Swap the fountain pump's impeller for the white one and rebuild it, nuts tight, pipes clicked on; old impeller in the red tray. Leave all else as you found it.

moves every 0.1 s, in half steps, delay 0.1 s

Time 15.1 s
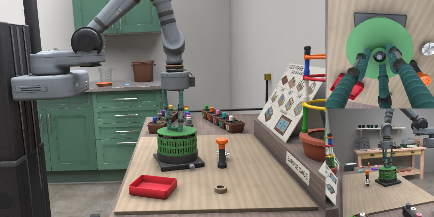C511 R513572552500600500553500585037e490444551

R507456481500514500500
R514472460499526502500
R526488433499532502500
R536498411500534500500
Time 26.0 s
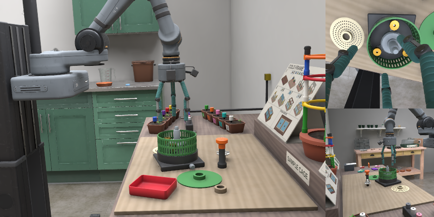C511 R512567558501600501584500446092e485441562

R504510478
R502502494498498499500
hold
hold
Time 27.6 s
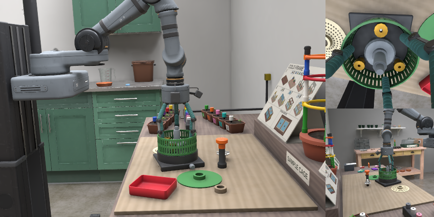C511 R513586552500600500584500446109e498455555

R500478500
R500456500
R498444499
R498442499
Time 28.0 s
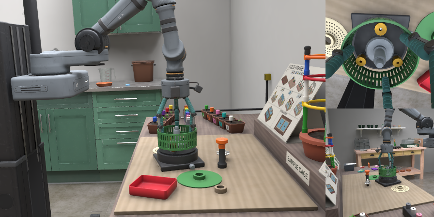C511 R513579552500600500584500446109e495451556

R500440500
R500440500500500500500
R500440500
R499438502
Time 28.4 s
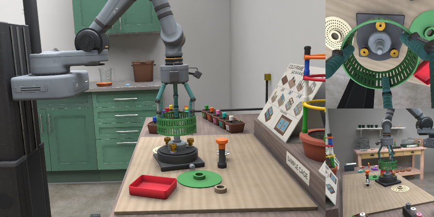C511 R513566552501600500584499446109e486442557

R502446507
R505458517500504500500
R512478543
R517496570499504502500
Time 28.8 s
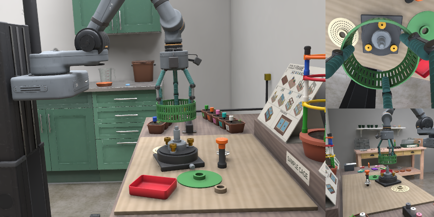C511 R514555554501600500584499445109e478435560

R525512592499506502500
R527524603500506500500
R526532605501504498500
R528538601501504498500
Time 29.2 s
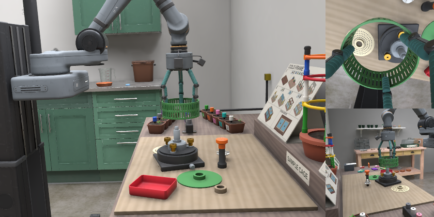C511 R519559574500600499581500442109e481438572

R526544599501504498500
R526548599503504499500
R525554596503504499500
R525560592501504498500
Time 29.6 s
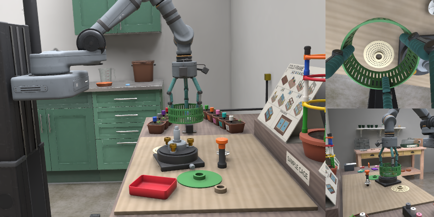C511 R525569596500600500579500439109e488447587

R523566585501504498500
R521572578501504498500
R519580566501506498500
R515584552
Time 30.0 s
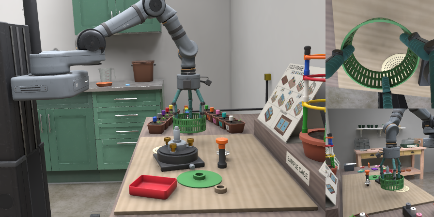C511 R530584614500600499577500436109e494462601

R510572531503502497500
R506554513
R504528501
hold
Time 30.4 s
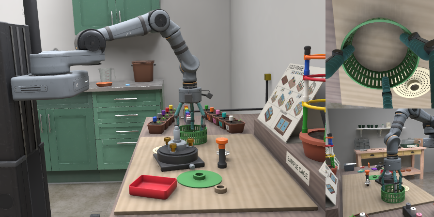C511 R531598620500600500576500435109e498476607

hold
R501500498500500500490
R503500499500500500490
R502500501500500500490
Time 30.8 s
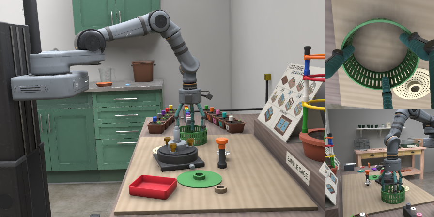C511 R531598620500600500576500435107e498477607

R500502500500500500493
R500498500
R500478500
R500458500
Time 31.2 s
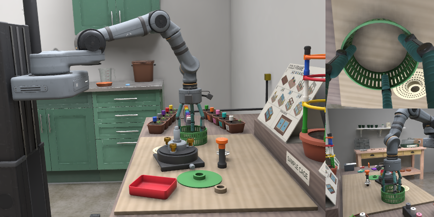C511 R532597620500600500576500435098e498477607

R499446497
R498444493500500500460
R498454476500498500460
R495466454499494502460
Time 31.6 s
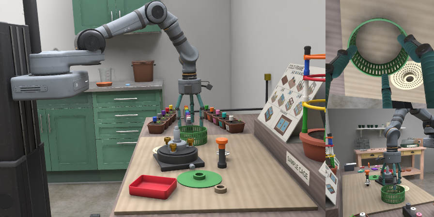C511 R531586619501600500576499435091e495468605

R494476428499494502460
R494480409499494502460
R493484400500494500460
R492490397500494500500
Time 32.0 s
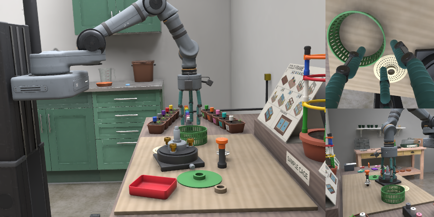C511 R530581603501600500579499439056e495461596

R490494397499494502500
R492496397499494502500
R492498397500494500500
R491500399500494500500
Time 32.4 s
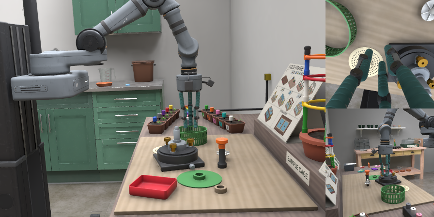C511 R528579580501600501582500443030e497456580

R493502400497494501500
R493506406497494501500
R494508428
R495508449
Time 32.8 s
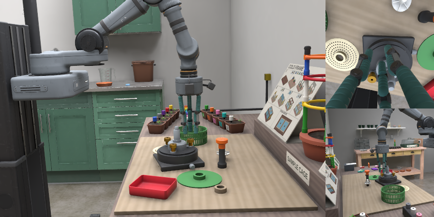C511 R526580559501600500585500447030e498455564

R497506478
R499502496
hold
hold
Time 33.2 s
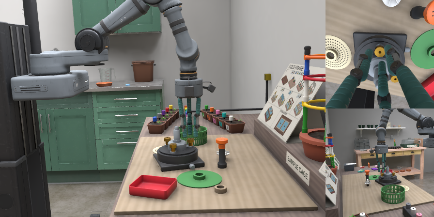C511 R526581555500600500585500447030e498455559

R501514498500498500500
R501526498500498500486
R500520500
R502508501
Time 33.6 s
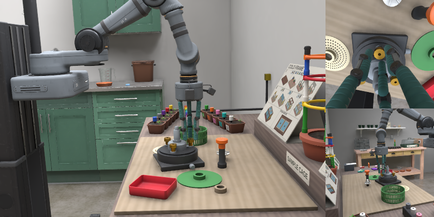C511 R526585555500600500585500447027e500457559

R500502500
hold
hold
hold
